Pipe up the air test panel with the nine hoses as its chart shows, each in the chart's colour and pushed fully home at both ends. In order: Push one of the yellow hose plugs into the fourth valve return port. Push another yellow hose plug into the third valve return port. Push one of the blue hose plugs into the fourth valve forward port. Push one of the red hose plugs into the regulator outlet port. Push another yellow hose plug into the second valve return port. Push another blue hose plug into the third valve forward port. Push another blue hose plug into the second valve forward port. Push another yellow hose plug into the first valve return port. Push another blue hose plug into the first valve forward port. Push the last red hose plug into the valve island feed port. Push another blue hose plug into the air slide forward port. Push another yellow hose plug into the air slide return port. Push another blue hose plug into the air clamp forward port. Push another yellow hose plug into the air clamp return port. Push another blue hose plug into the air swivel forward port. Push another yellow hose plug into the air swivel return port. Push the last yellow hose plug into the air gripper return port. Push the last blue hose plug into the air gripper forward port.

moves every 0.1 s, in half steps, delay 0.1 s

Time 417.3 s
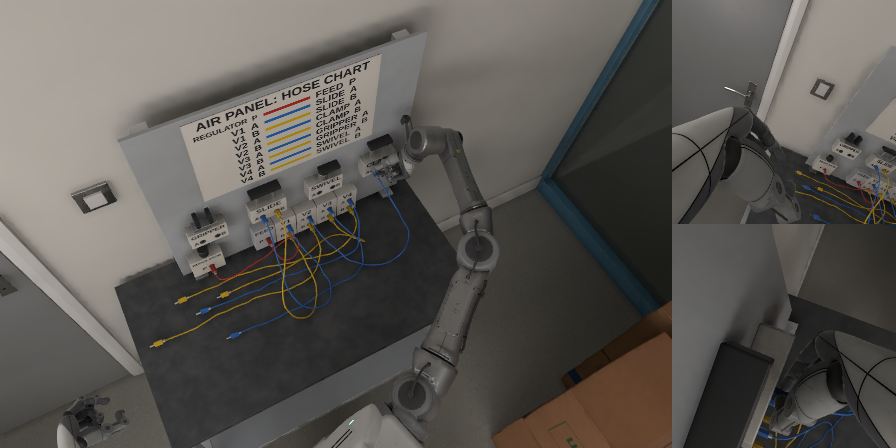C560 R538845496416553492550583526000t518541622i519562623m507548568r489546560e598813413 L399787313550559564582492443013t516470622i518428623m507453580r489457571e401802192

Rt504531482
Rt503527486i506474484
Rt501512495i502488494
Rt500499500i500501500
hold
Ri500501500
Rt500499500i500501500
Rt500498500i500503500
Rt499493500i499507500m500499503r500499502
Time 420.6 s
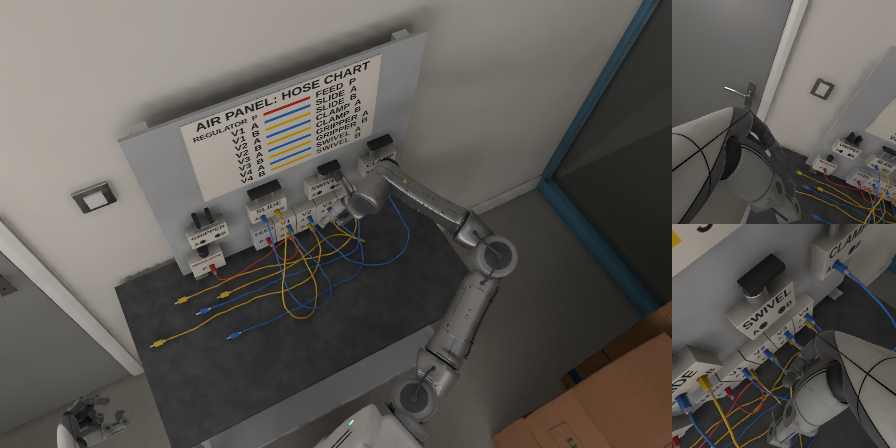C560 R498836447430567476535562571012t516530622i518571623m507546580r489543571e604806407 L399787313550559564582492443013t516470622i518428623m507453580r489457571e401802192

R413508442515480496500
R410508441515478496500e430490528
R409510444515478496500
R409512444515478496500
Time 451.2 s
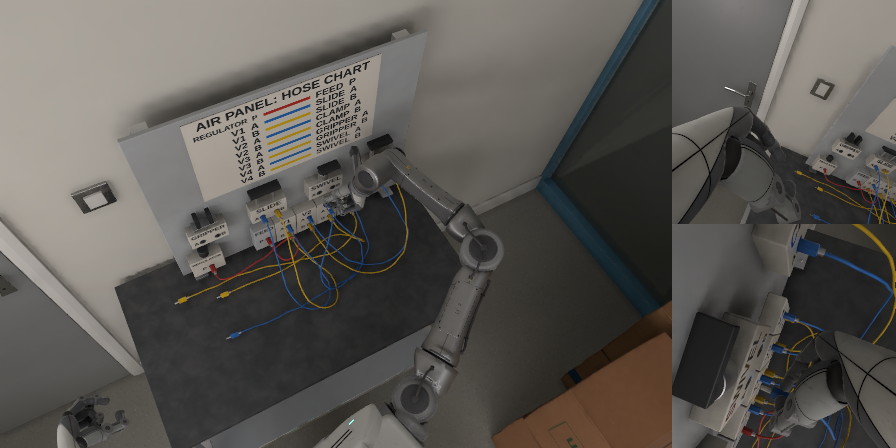C560 R502845468416553492550583524000t518540622i519562623m507549568r489547560e598806410 L399787313550559564582492443013t516470622i518428623m507453580r489457571e401802192

Rt500508497
R500498500t500508497
R498498504502498499500t500508497
R495498507t500508497
R493498511t500508497
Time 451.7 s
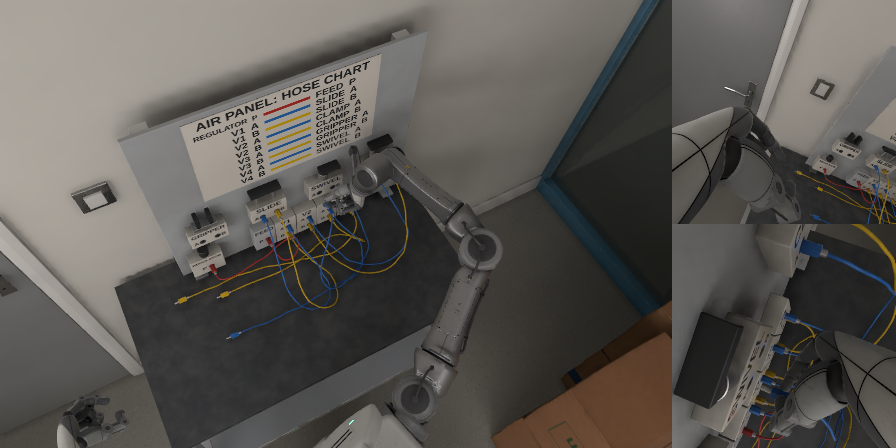C560 R502845469416554492551583524000t518540622i519562623m507549568r489547560e597806410 L399787313550559564582492443013t516470622i518428623m507453580r489457571e401802192

R493498513500498500500t500508497
R494498512t500508497
R496498511t500508497
R496498508t500508497
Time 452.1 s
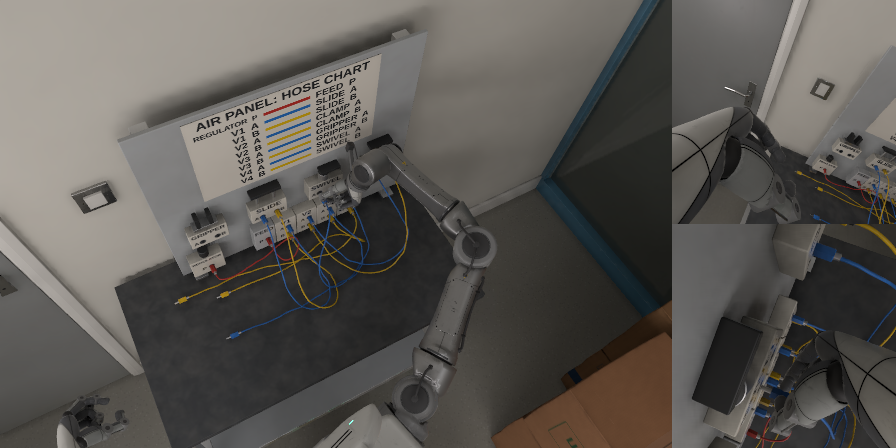C560 R500845472416554490550583525000t518540622i519562623m507549568r489547560e594807412 L399787313550559564582492443013t516470622i518428623m507453580r489457571e401802192

R498498504t500508497
R498498501t499508496
Rt500510496i502492496
Rt500512495i502490495
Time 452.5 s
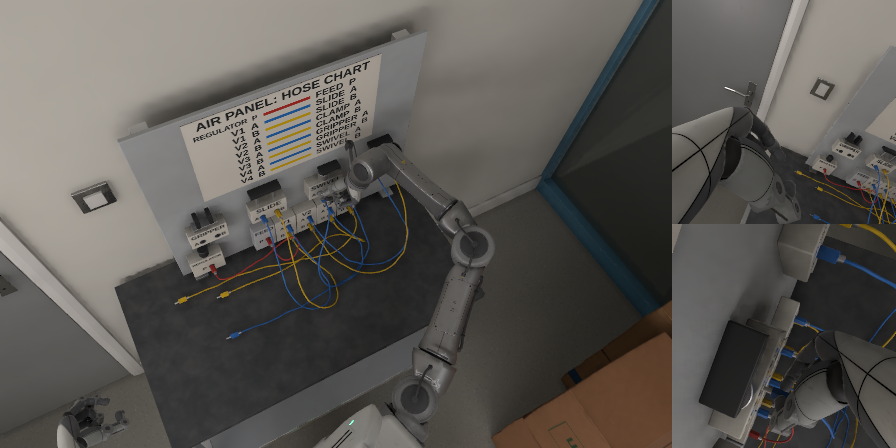C560 R500845473416554491550583525000t518540622i519562623m507549568r489547560e593807413 L399787313550559564582492443013t516470622i518428623m507453580r489457571e401802192

Rt500514494i502488494
Rt501520491i503482490m500500501
R498498501t503530484i506474482
R497498502t503531483i506472481
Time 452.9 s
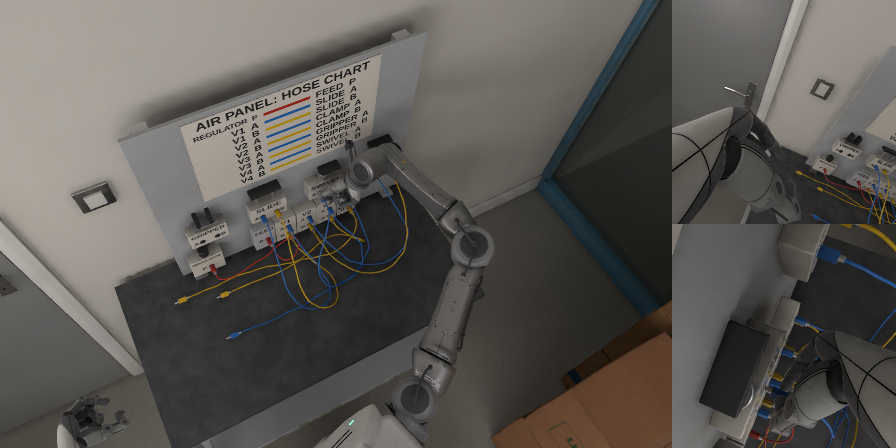C560 R500845473416554491550583525000t518540622i519562623m507549568r489547560e593807413 L399787313550559564582492443013t516470622i518428623m507453580r489457571e401802192

R497500502t503532482
R495500504t503532482i506471480m500500499
R495500507t503531482
R495500509t503531482i506471480
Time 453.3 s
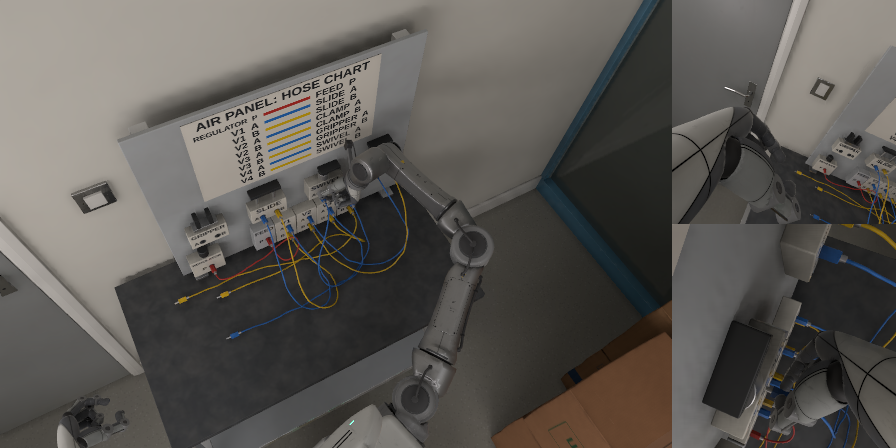C560 R499845473416554491550583525000t518541622i519563623m507549568r489547560e592807413 L399787313550559564582492443013t516470622i518428623m507453580r489457571e401802192

R493498511t503531482
R493498513t503531482
R491500517t503531482
R491500517t504531482
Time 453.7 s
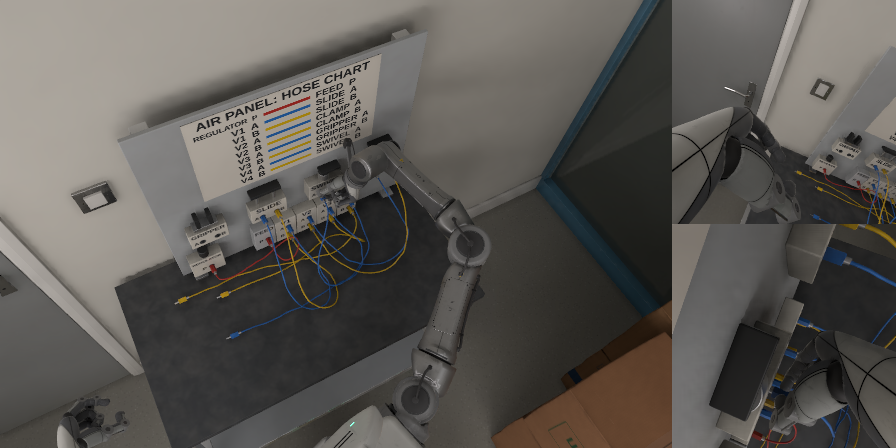C560 R499845474416554491551583525000t518541622i519563623m507549568r489547560e590807414 L399787313550559564582492443013t516470622i518428623m507453580r489457571e401802192

Rt504531482
R496500508t504531482
R498500504t504531482
R500500500t504531482
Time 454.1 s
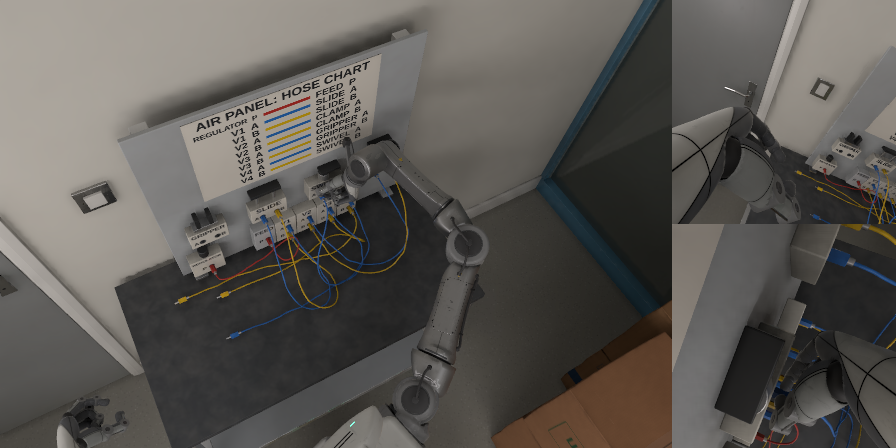C560 R498845475416554491551583525000t518541622i519562623m507549568r489547560e589808414 L399787313550559564582492443013t516470622i518428623m507453580r489457571e401802193

Rt504531482
Rt504531482
Rt504531482
Rt504531482
R502498499t504531482
Rt504531482
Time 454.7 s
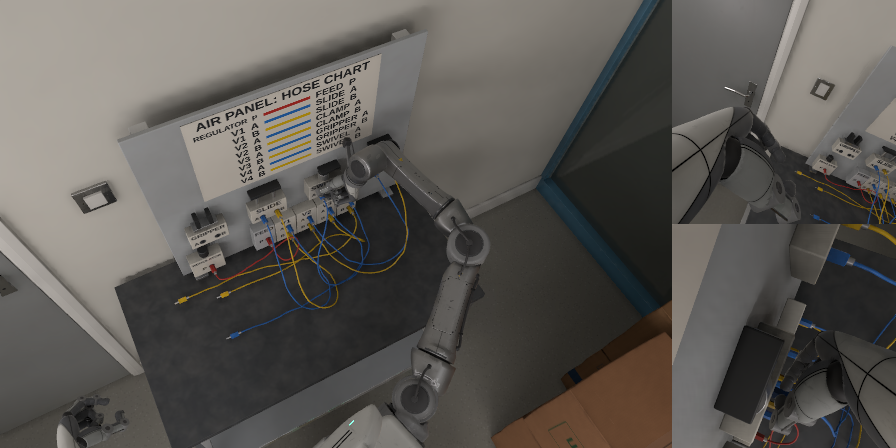C560 R498845475416554491551583525000t518541622i519562623m507549568r489547560e590807414 L399787313550559564582492443013t516470622i518428623m507453580r489457571e401802192

Rt504531482
Rt504531482
Rt504531482
Rt504531482
Rt504531482
Rt504531482
Rt503526487i505476485
Rt501510496i502490495
Rt500499500i500501500
hold
Rt500499500
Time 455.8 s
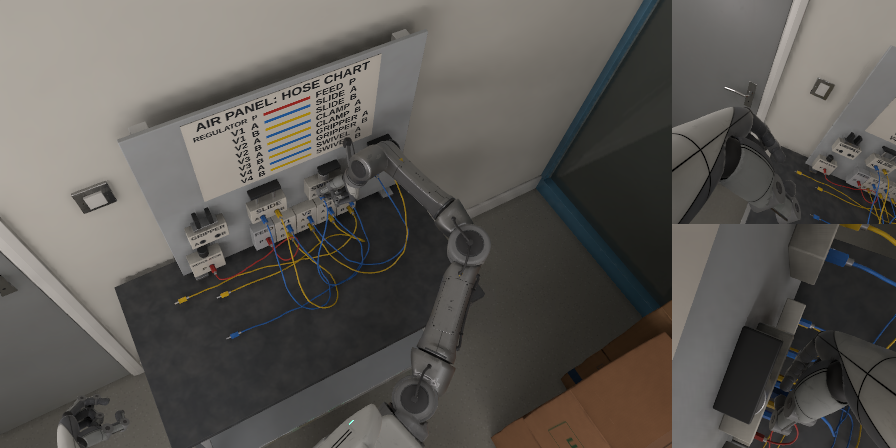C560 R499845475416554491550583525000t518541622i519563623m507549568r489547560e591807414 L399787313550559564582492443013t516470622i518428623m507453580r489457571e401802192

Rt500499500i500501500
R500498497t500498500i500503500
Rt499492500i499507500m500499503r500499503
Rt498490499i498508500m500499506r500498506
Rt499493499i499505500m500500506r500497507
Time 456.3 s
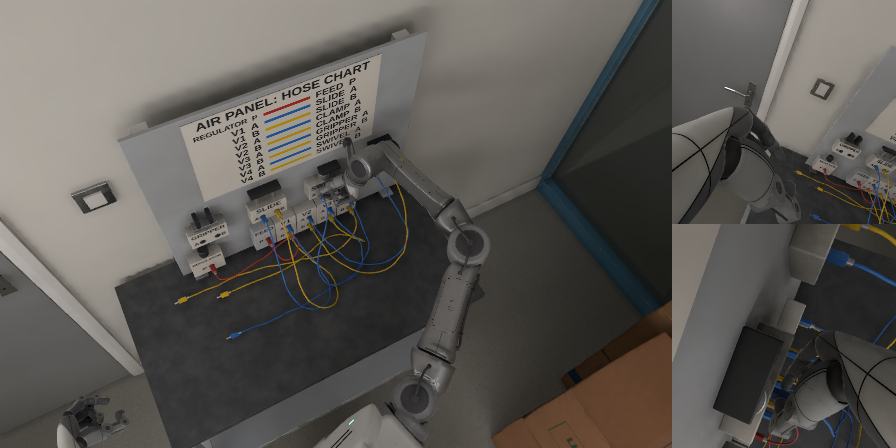C560 R498845475416554491550583525005t517536622i519567623m507549568r489546561e591807414 L399787313550559564582492443013t516470622i518428623m507453580r489457571e401802192

Rt500498500i500501500m500500507r500498506
Rm499500506r500499504
Rm499499505r500500503
hold
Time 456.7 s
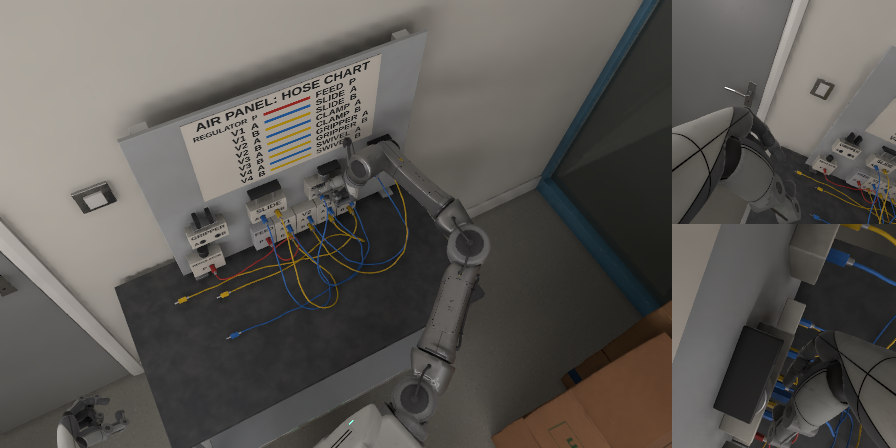C560 R498845475416554491550583525014t516530622i518572623m507548577r489543569e591807414 L399787313550559564582492443013t516470622i518428623m507453580r489457571e401802192

hold
R503498498
R506496498
R513490494
R520484487503498500500
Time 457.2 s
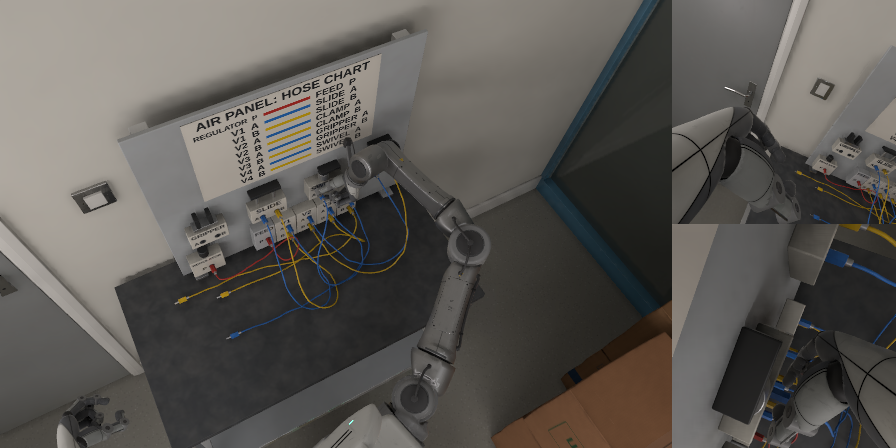C560 R499845475416554491550583525013t516530622i518572623m506547580r489543571e591807414 L399787313550559564582492443013t516470622i518428623m507453580r489457571e401802192

R520478471504496499500
R516472456506492498500
R503468439509486495500
R487470426513482494500
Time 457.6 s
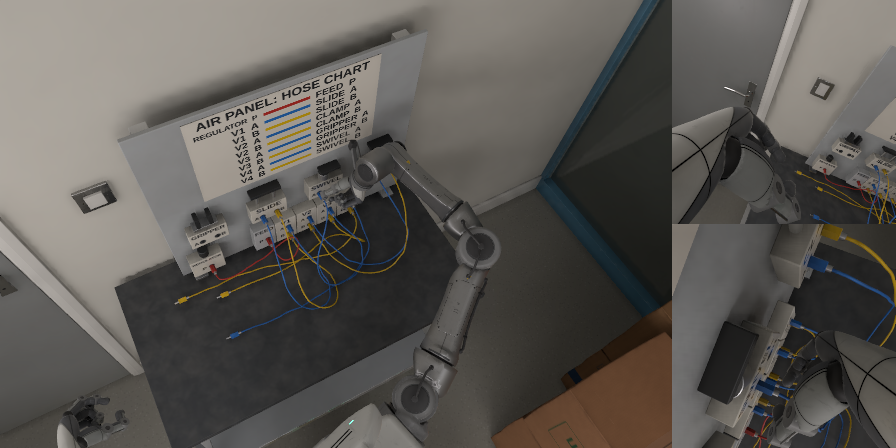C560 R503841469417555490550581529013t516530622i518572623m506547580r489543571e597806410 L399787313550559564582492443013t516470622i518428623m507453580r489457571e401802192

R464476419517478492500
R446480420518476491500
R432488424518474491500
R425496429518474491500e454480513
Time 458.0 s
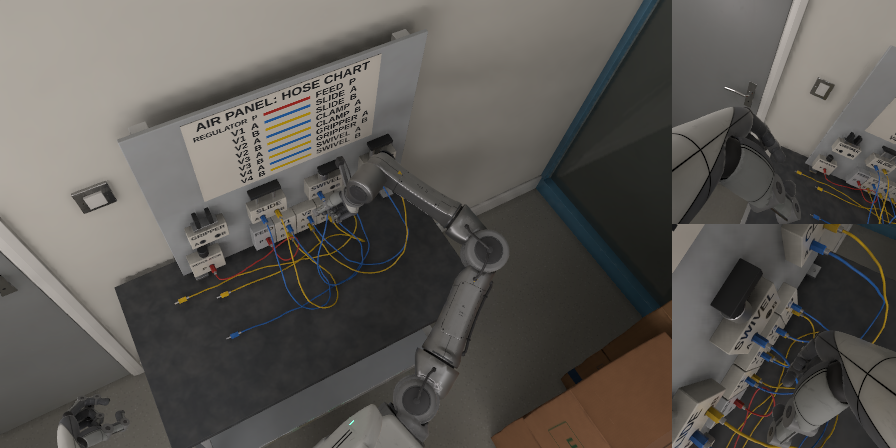C560 R496836453422561485549574546013t516530622i518572623m506547580r489543571e598803409 L399787313550559564582492443013t516470622i518428623m507453580r489457571e401802192

R419504434519474492500
R417506438519474492500
R415512442519476492500
R414516446519476492500
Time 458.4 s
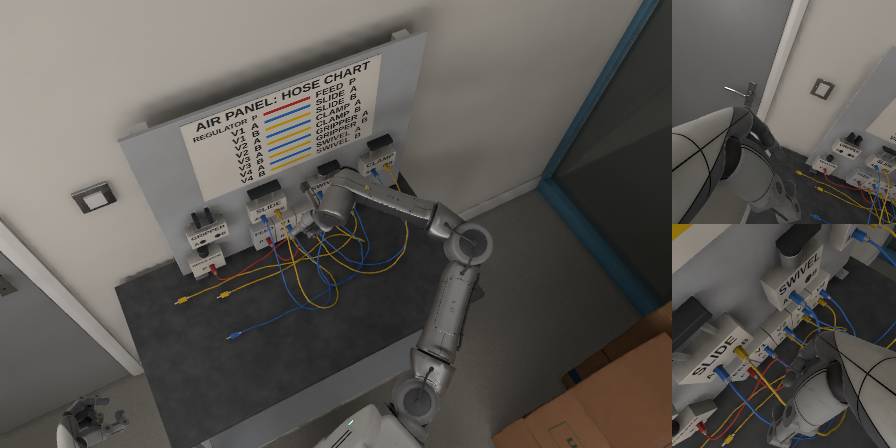C560 R479837438430569480542562566013t516530622i518572623m506547580r489543571e586799412 L399787313550559564582492443013t516470622i518428623m507453580r489457571e401803193

R410520449519476492500e413484516
R410524451519476492500e409486511
R411528453519474492500e407492508
R412530457519474492500e404496505
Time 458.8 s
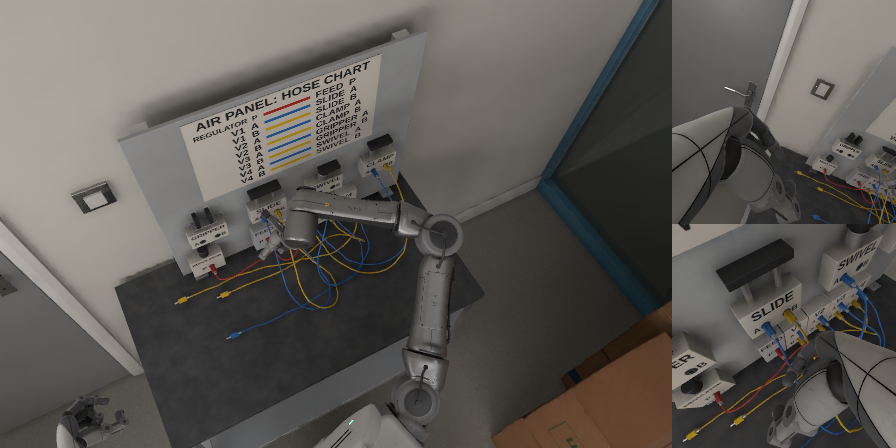C560 R459842427439576478532549581013t516530622i518572623m506547580r489543571e568796416 L399787313550559564582492443013t516470622i518428623m507453580r489457571e401802192

R413536462519476492500
R414542463521476494500
R415546468521476494500
R416548472519476492500
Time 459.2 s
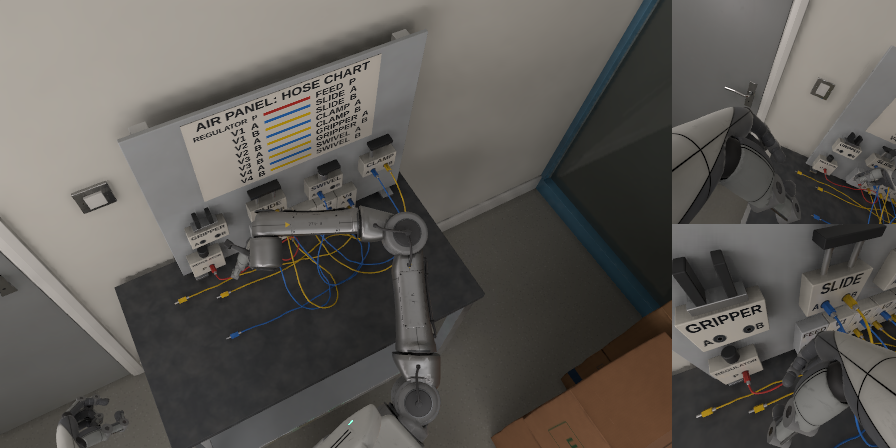C560 R440850418448583479518535592013t516530622i518572623m506547580r489543571e547796416 L399787313550559564582492443013t516470622i518428623m507453580r489457571e401802192

R417554476519476492500
R421562481521476494500
R426566487521476494500
R429570495521476494500
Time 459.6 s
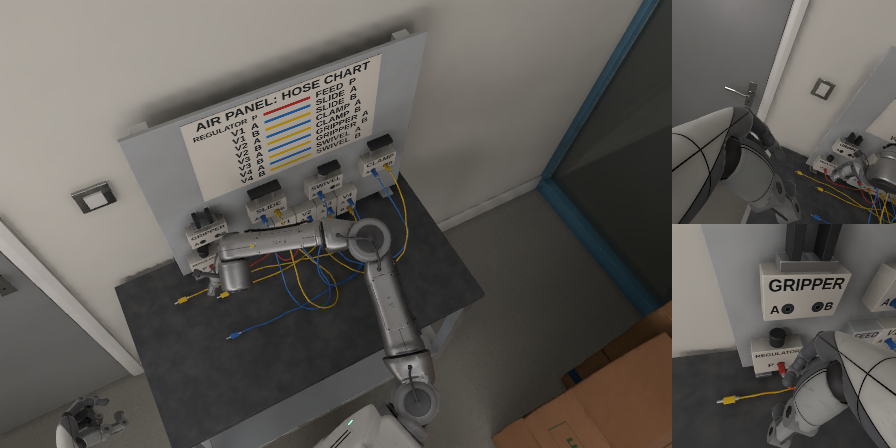C560 R421863413458589483502520598013t516530622i518572623m506547580r489543571e527800413 L399787313550559564582492443013t516470622i518428623m507453580r489457571e401802192

R436576503519478495500
R442578508517480496500e434544481
R453572512513484497500
R466564515510488497500
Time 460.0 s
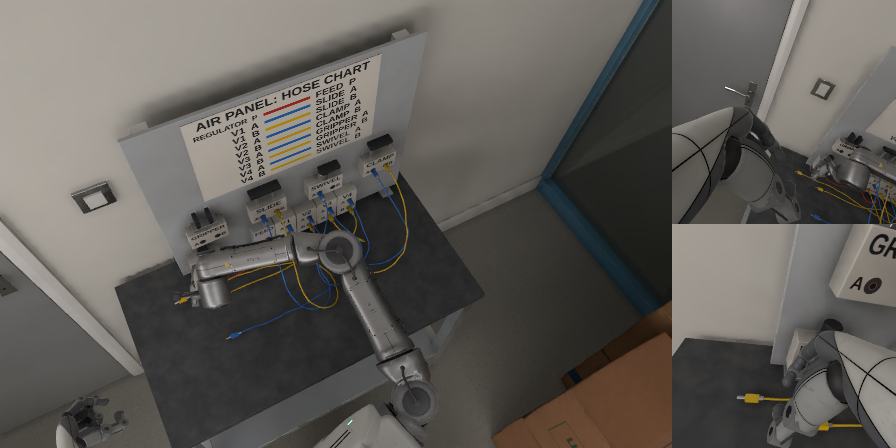C560 R406879413466593488485507599013t516530622i518572623m506547580r489543571e511808409 L399787313550559564582492443013t516470622i518428623m507453580r489457571e401802192

R478548515507494499500
R489530512
R497514505501500502500
hold
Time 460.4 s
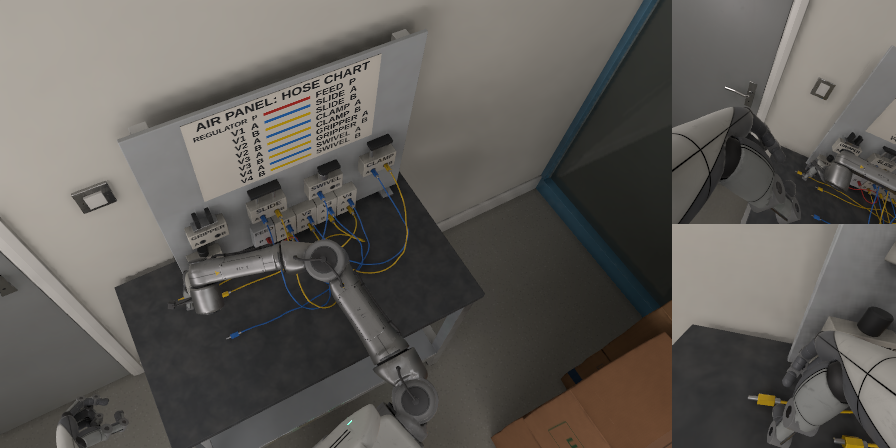C560 R400890415468594491479502598013t516530622i518572623m506547580r489543571e504815407 L399787313550559564582492443013t516470622i518428623m507453580r489457571e401802192

hold
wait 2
R504498502
R505498503
hold
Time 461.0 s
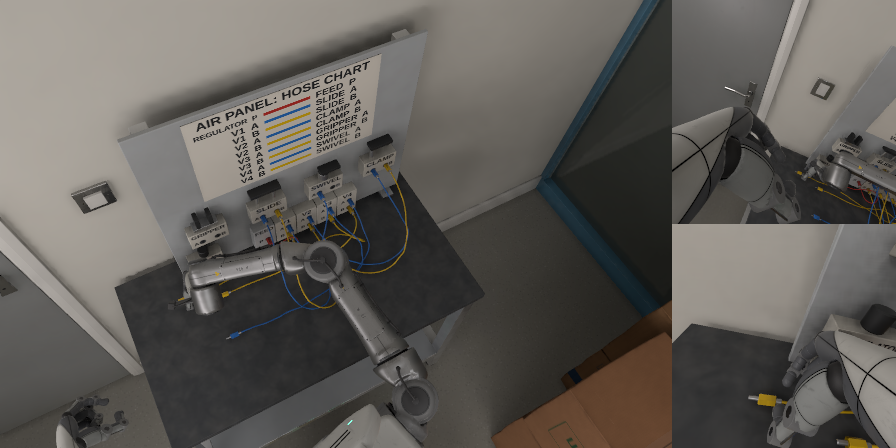C560 R400891415468594491479502598013t516530622i518572623m506547580r489543571e504816407 L399787313550559564582492443013t516470622i518428623m507453580r489457571e401802192

hold
hold
R499502498t500499500
R493510498
R490518497500502500500
